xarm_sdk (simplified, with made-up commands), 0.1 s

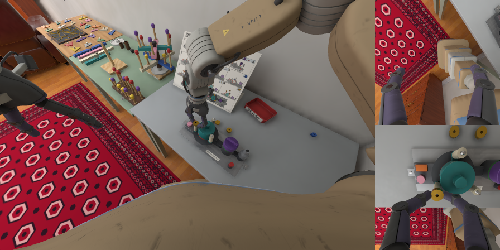R 357 -111 116, 0 0 -100, -79 -61 0, 18, tips 0 -18 145, 0 17 146. L 269 239 310, 0 0 -100, 0 -100 0, 126, tips 0 75 146, 0 -74 147. Base. Camera 68 -40 566, 53 -6 -84, -15 -99 -2
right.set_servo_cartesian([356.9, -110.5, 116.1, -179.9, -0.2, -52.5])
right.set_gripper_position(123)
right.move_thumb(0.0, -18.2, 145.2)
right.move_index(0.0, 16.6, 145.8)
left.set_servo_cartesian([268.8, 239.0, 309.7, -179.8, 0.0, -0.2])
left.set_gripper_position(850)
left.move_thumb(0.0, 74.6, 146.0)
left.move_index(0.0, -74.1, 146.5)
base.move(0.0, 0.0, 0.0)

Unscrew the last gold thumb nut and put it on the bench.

right.set_servo_cartesian([357.6, -110.2, 117.9, -180.1, -0.4, -23.5])
right.set_gripper_position(22)
right.move_thumb(0.0, -4.2, 138.9)
right.move_index(0.0, -5.0, 135.6)
left.set_servo_cartesian([268.9, 239.5, 309.8, -179.9, 0.0, -0.1])
